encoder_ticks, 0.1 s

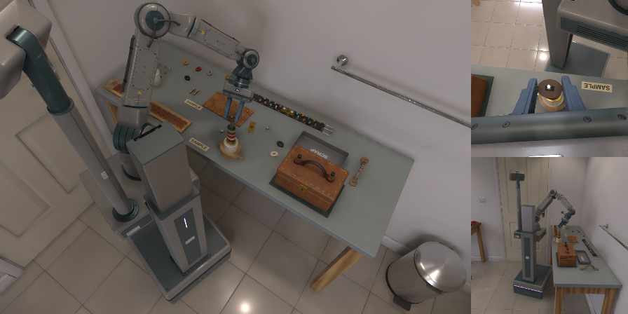R joints 53 35 -56 107 1 79 -48, -46 -352 231, -29 55 -78, 89 46 -1, 34. Torso joints 527. Base. Camera -650 170 1118, 42 -38 -82, -64 -77 3
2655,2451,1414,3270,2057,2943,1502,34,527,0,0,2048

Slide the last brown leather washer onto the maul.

2670,2480,1435,3288,2077,2900,1504,24,527,0,0,2048
